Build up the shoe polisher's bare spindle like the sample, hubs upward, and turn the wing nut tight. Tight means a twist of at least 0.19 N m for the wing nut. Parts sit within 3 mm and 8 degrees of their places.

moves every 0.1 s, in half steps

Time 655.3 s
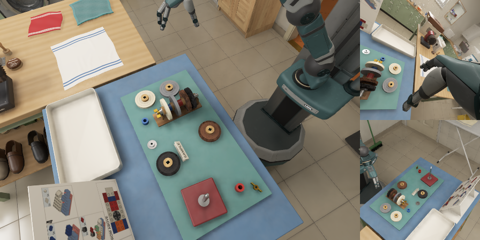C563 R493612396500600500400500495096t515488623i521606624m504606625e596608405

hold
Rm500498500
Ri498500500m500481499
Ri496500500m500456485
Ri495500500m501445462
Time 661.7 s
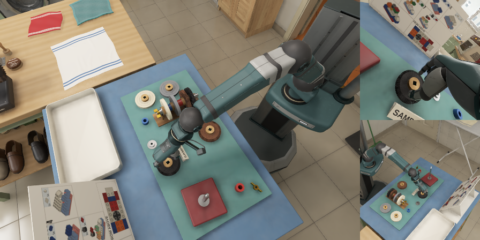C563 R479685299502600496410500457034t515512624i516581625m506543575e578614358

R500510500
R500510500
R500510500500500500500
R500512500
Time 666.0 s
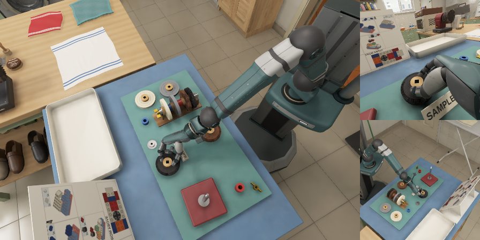C563 R480686300476565428405500531018t515523624i515569625m506544566e586606364

R517422484502496501500t501510498
R525402477502494501500i501490498m500501498
R530394472503492499500t501511498i501489498
R535392466503490499500t501513497i501488497
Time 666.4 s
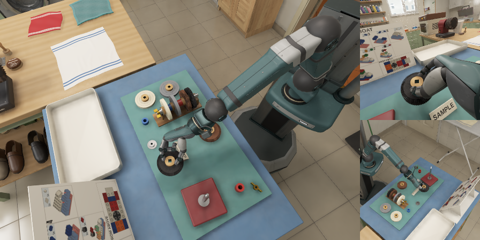C563 R484666295479566428404500527018t515523624i515569625m506545563e595601367

R540394462503490499500t501514497i502486497
R544400457503488499500t501516496i502485496
R546404454503488499500i502484496
R547418452503488499500t501517496
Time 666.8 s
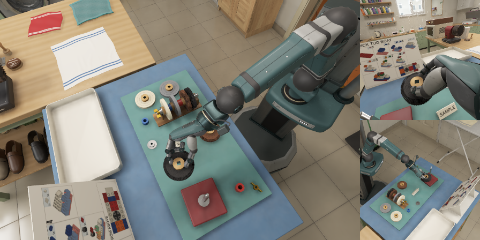C563 R494645287486567428402500519018t515524624i515569625m506545563e603597369

R545434456503488499500
R536458464500490500500
R525478477
R513492487
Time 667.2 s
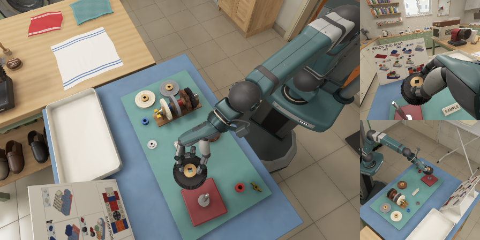C563 R501635279490568427401500513018t515524624i515569625m506545563e606596369

R504498496500498500500
R501500498
hold
R502500496
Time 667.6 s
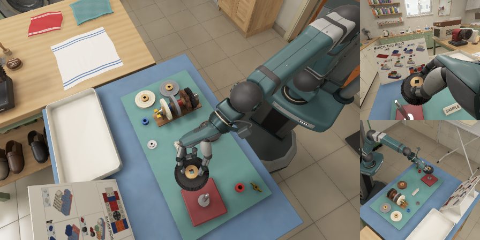C563 R502634279491568427401500512018t515524624i515569625m506545563e606596369

R508500488500498500500
R519500476500494500500
R531500462500492500500
R539500450500490500500
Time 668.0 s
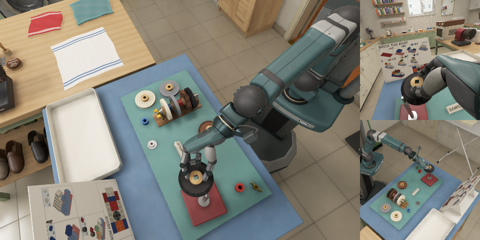C563 R506634274494568427400500509018t515524624i515569625m506545563e606596368

R537502449500490500500
R532506458500492500500
R520510474500494500500
R510516489
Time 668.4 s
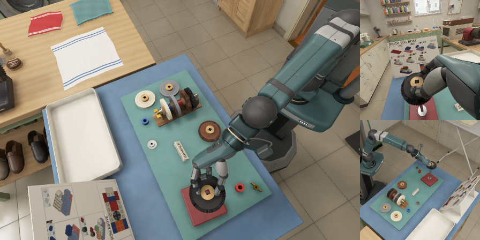C563 R512636265498568427400500502018t515524624i515569625m506545563e607596365

R504524497
R501530498
R500532500
R500534500
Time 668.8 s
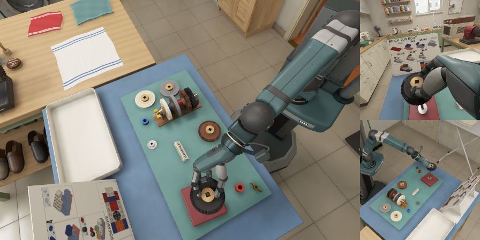C563 R512642265498568427400500502018t515524624i515569625m506545563e606597365

R500534500
R500540500
R500552500
R500566500
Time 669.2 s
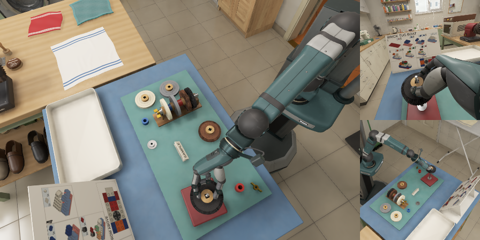C563 R513651265498568427400500502018t515524624i515569625m506545563e605597364

R500574500
R500574500
R500574500
R500574500
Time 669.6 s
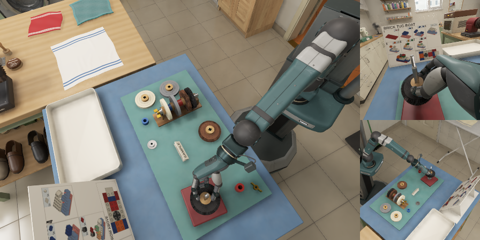C563 R513667265498568427400500502018t514524624i515569625m506545563e602599361

R500568500
R500558500
R500540500
R500522500
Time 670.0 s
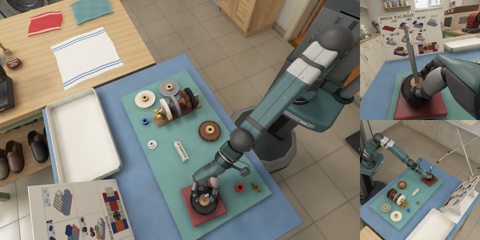C563 R513679265498568427400500502018t514524624i515569625m506545563e598602357

hold
hold
hold
R502496510500502500500t501508498i501492498
R503488524t500499500i500499500
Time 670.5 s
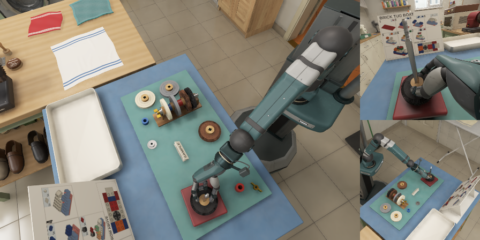C563 R513680265498568427400500502018t514524624i515569625m506545563e598602358

R506478550509502500500t500498500i500502500
R510468573519498498500t500495500i500504500
R515470586534492499500t500488500i500512500m500499503
R517474590547482501500t500484500i500516500m500499507
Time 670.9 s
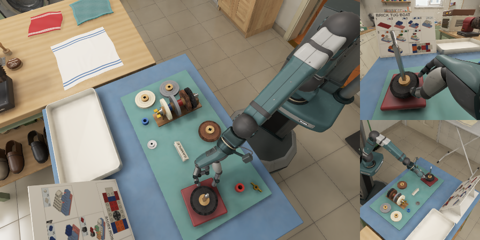C563 R515675277499575434400500502023t515521624i515572625m506545563e605597366

R517478590552472504500m500498507
R515484586553466507500m500500506
R515490581552460508500m500500505
R517492578548456511500t501499500
